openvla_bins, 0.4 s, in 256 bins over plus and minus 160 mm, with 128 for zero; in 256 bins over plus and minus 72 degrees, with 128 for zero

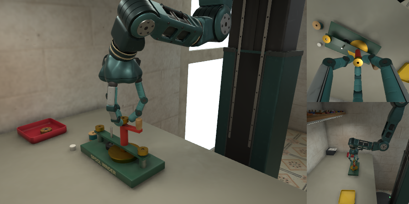R -75 37 562, 1 95 31, 66 23 -72, 25, tips 0 -21 152, 18 10 151, -18 10 152. Base. Camera 340, 0 -95 -31

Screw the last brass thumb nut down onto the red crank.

128 128 128 128 50 102 42 128 130 128 130 129 129 129 127 128 128 128 128
